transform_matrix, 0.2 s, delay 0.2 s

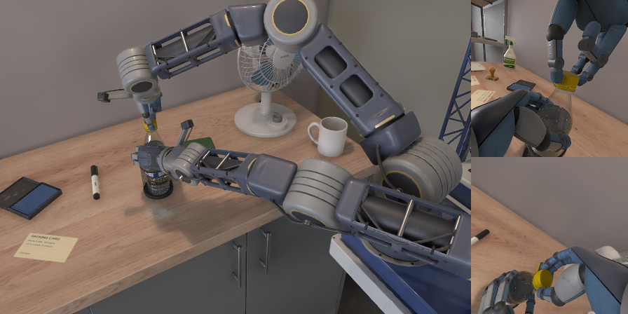R 531 -666 219, 0 0 -100, -45 -90 0, 22, tips 5 20 103, 21 52 105, 5 56 106, -8 36 47. L 529 -662 135, -36 -80 -47, -91 41 0, 54, tips 12 -7 105, 19 -72 105, 3 -75 106, -10 -72 102. Camera 779 252 798, -38 -71 -60, -88 47 -1
right matrix: 0.895 -0.446 -0.001 0.531 -0.446 -0.895 -0.004 -0.666 0.001 0.004 -1.000 0.219; gripper: 0.022; thumb: 0.005 0.020 0.103; index: 0.021 0.052 0.105; middle: 0.005 0.056 0.106; ring: -0.008 0.036 0.047
left matrix: -0.192 -0.914 -0.358 0.529 -0.433 0.406 -0.805 -0.662 0.881 0.000 -0.474 0.135; gripper: 0.054; thumb: 0.012 -0.007 0.105; index: 0.019 -0.072 0.105; middle: 0.003 -0.075 0.106; ring: -0.010 -0.072 0.102

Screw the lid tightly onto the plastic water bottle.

right matrix: 0.885 -0.465 -0.001 0.531 -0.465 -0.885 -0.001 -0.665 -0.001 0.001 -1.000 0.217; gripper: 0.007; thumb: 0.026 0.049 0.092; index: 0.018 0.040 0.100; middle: 0.005 0.040 0.099
left matrix: -0.190 -0.916 -0.355 0.530 -0.434 0.402 -0.806 -0.662 0.881 0.001 -0.474 0.134; gripper: 0.039; thumb: 0.015 -0.031 0.102; index: 0.017 -0.059 0.104; middle: 0.003 -0.068 0.105; ring: -0.010 -0.068 0.102
